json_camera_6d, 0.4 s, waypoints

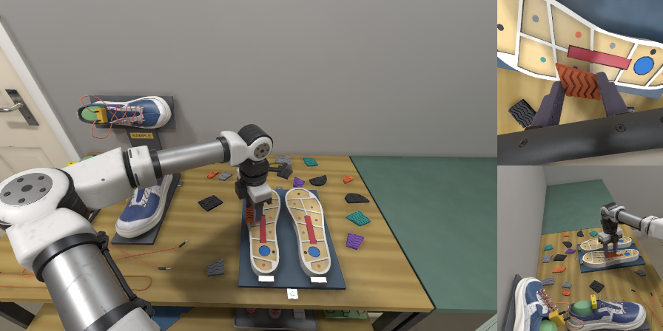R 13 126 621, 0 78 62, 42 56 -71, 44. Base. Camera 1368, 0 -78 -62
{"arm": {"position": [0.013, 0.126, 0.621], "rotation": [0.908, -0.262, 0.327, 0.419, 0.563, -0.713], "gripper": 0.044}, "base": [0.000, 0.000, 0.000]}

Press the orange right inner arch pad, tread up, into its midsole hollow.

{"arm": {"position": [0.063, 0.126, 0.645], "rotation": [0.972, -0.148, 0.181, 0.233, 0.607, -0.759], "gripper": 0.035}, "base": [0.000, 0.000, 0.000]}
